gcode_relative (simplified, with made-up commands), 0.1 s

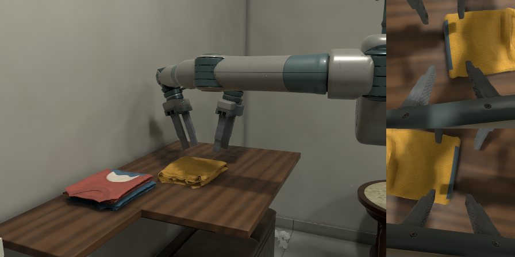R 554 43 78, 19 8 -98, 0 -100 -8, 64. L 673 44 76, -38 8 -92, -1 100 8, 64. Base. Camera 100 1191 403, 43 -88 -21, -90 -44 -1

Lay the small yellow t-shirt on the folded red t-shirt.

T1 G91 G1 X-0.5 Y0.2 Z-4.4
T2 G91 G1 X-0.6 Y0.2 Z-4.0 A0.0 B0.0 C-0.2 S63.7
